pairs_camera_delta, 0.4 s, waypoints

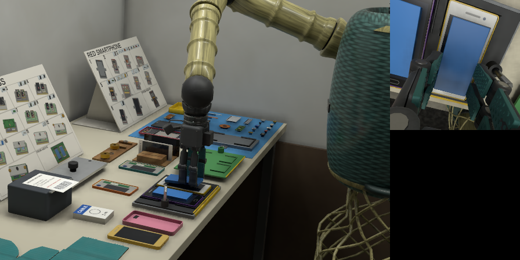R -9 121 1756, -7 95 30, 34 -26 90, 45. Base. Camera 1494, 7 -95 -30

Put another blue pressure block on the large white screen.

position x=-1 y=+11 z=+4 rotation rx=-0.4 ry=-0.1 rz=+0.2 grip=+15 | base forward=+0 left=+0 turn_left=+0.0
